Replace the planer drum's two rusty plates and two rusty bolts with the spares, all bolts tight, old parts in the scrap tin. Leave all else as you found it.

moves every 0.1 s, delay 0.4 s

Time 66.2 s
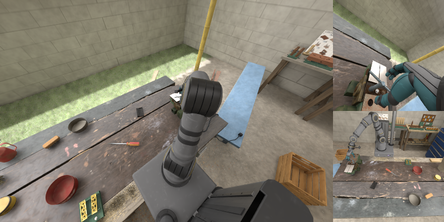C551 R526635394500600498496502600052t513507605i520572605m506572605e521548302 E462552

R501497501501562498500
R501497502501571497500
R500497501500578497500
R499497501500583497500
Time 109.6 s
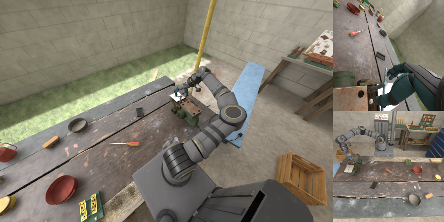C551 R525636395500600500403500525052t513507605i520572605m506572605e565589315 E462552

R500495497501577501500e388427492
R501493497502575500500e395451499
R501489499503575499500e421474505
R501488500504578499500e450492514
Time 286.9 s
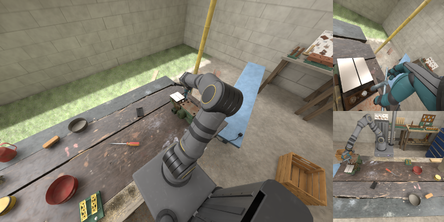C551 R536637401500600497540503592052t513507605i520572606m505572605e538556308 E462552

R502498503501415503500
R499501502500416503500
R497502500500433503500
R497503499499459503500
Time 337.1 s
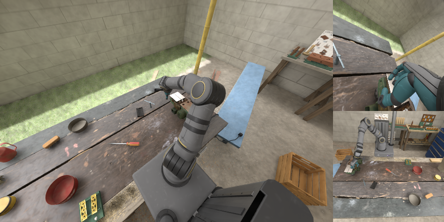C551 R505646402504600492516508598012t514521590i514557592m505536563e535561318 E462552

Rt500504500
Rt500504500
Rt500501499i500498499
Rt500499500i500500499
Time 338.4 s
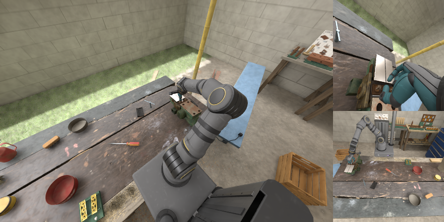C551 R524646397508599489501511599005t514526589i515552590m505536561e545561310 E462552

R500522499494498497500
R501522499
R501516498
hold
hold
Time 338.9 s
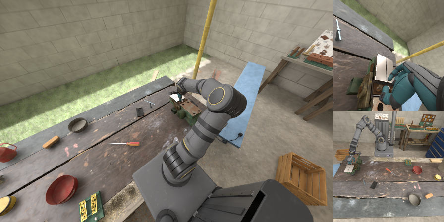C551 R524648397509599487500513599007t514525591i515554591m505536562e545562311 E462552

Rt500503500i500498501
Rt500505500i500496501
Ri500495500
Ri500495500
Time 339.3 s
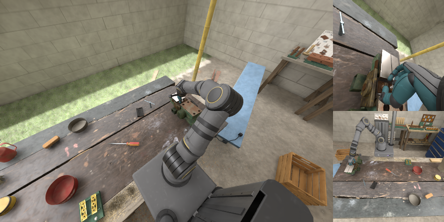C551 R524653396511598483499517599007t514525591i515554591m505536562e545564314 E462552

Rt500497500i501494500
Ri501495500
Rt500499499i500499499
Rt500502499i500499498m500500498
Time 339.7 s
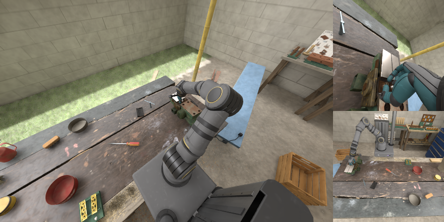C551 R524653396511598483499517599003t514528591i515551592m505536562e545564314 E462552

Rm500500497
Rt501504499i501497499
Ri500498499m500500497
Rt500503499
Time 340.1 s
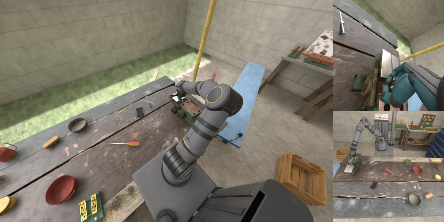C551 R524653396511598483499517599003t514526591i516547592m505536562e545564314 E462552

hold
Rm500501499
hold
hold
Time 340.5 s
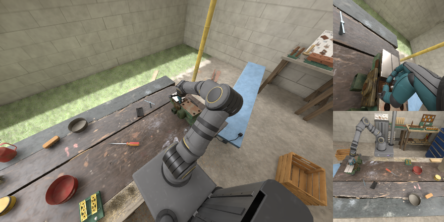C551 R524653396511598483499517599002t515527590i515548591m505536559e545564314 E462552

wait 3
R499500500499484503500
R499500500498468506500e539529492
R500500499498455509500
R500500499498449510500
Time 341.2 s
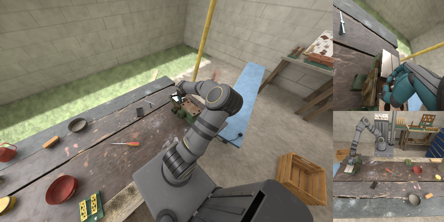C551 R524653396511598483499517599002t514527590i515548591m505537557e545564314 E462552

R501499499499446511500
R500499499499447510500
R500500499500460508500e521548505
hold
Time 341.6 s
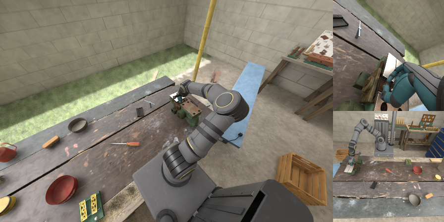C551 R524653396511598484469518593002t514528590i515548591m505537557e553570313 E462552

R499500499500489503500t501502499i501497499m500500499
R499500500500496501500
hold
Ri500497499
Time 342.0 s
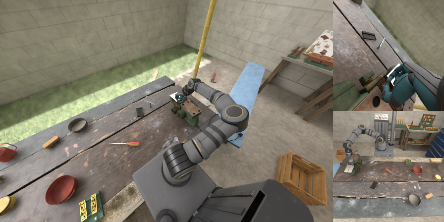C551 R524653396508599488427514567002t514528590i515548591m505537557e565587313 E462552

hold
R500499500
R500497500
R500495500
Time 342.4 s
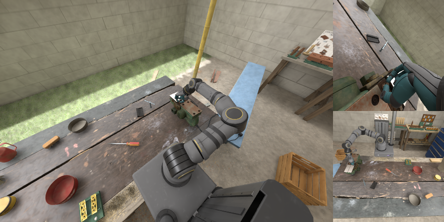C551 R524653396508599489423513562002t514528590i516548592m505537557e566591314 E462552

R499494501
R499493501
R499493501
R499493501
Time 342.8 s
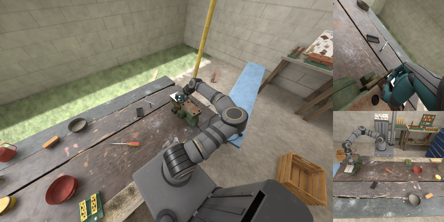C551 R524653396508599489423513562002t514528590i515548592m505537557e566590314 E462552

R499493501
hold
hold
hold
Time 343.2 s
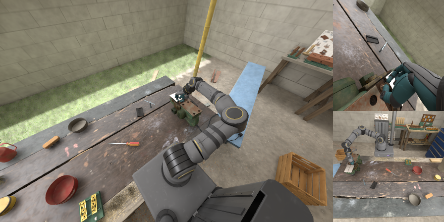C551 R524651396508599489423513562002t515528590i515548592m505537557e566590314 E462552

hold
R495490499
R488480498
R477474495500499500500
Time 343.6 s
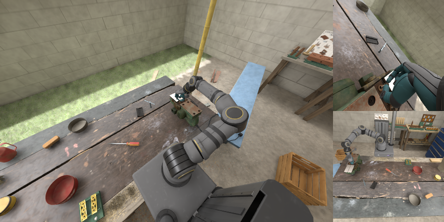C551 R524650396508599489423513562002t515528590i515548592m505537557e565589314 E462552

R466474494500498501500e493487501
R457480494501497501500e491489505
R452486495501497501500e490491509
R449493495501496501500
R448498495500495501500
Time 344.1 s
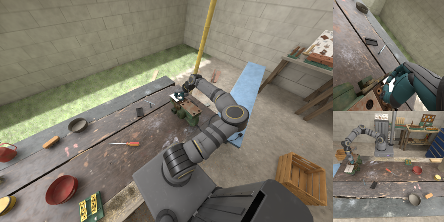C551 R521646395508599489423513562002t515528590i515548592m505537557e564587313 E462552

R447502494500495501500
R447504493501494501500
R447506491501494501500
R448506490501494501500
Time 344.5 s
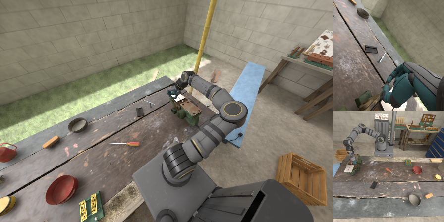C551 R508640394507599490421512560002t515528590i515548592m505537557e562583315 E462552

R448506488501494501500e483499516
R449506486500493501500
R449506484500493502500
R450505483500493501500
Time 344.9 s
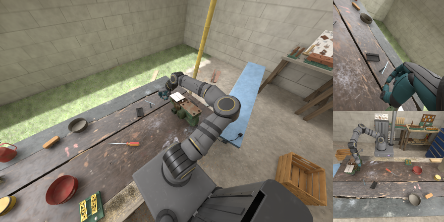C551 R492641391507599491417511555002t515528590i515548592m505537556e557581320 E462552

R450505481501493501500
R451505479501493501500
R452506477501493501500
R453506475500492501500e479498513
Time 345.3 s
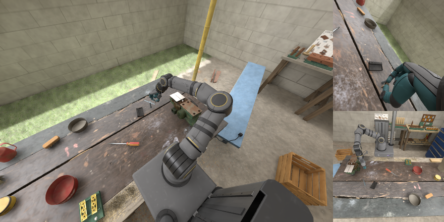C551 R477643387507599491414510549002t515528590i515548592m505537556e551581325 E462552

R454506474500492501500e478499512
R455506473500492501500e478499512
R456506471500492501500e477498510
R457505470500492501500e476497509
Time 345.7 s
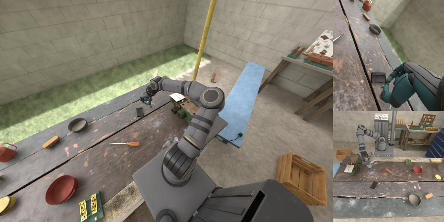C551 R462645381507600493410509543002t515528590i515548592m505537556e544579329 E462552

R459505468500492501500e475496508
R460505467501492501500e475496507
R461506465501492501500
R462506464500492501500
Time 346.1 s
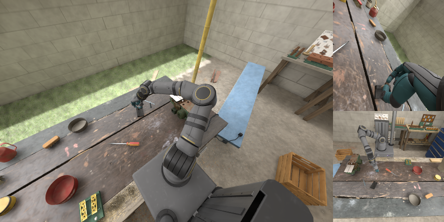C551 R449647373507600493407509535002t515528590i515548592m505537556e537578333 E462552

R463506462500492501500
R464505461500492501500
R466505460500492501500
R467505459500493502500e473495501
